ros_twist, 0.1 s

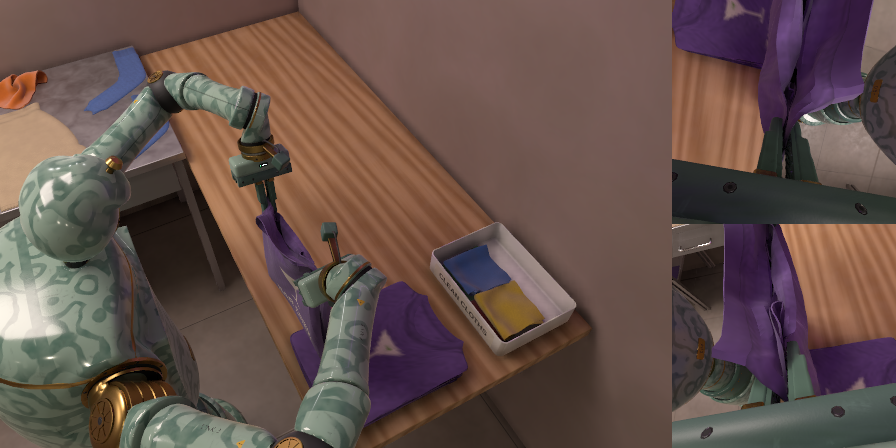R 413 -106 1158, -6 69 -72, 100 6 -2, 8. L 409 91 1162, -7 -29 -95, -100 3 7, 5. Base. Camera 206 -641 1984, 28 58 -77, 88 -47 -3

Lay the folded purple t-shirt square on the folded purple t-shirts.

right_twist: {linear: {x: 0.000, y: 0.000, z: 0.000}, angular: {x: 0.00, y: 0.00, z: 0.00}}
right_gripper: {position: 0.008}
left_twist: {linear: {x: 0.000, y: 0.000, z: 0.000}, angular: {x: 0.00, y: 0.00, z: 0.00}}
left_gripper: {position: 0.003}
cmd_vel: {linear: {x: 0.011, y: -0.232}, angular: {z: 0.00}}
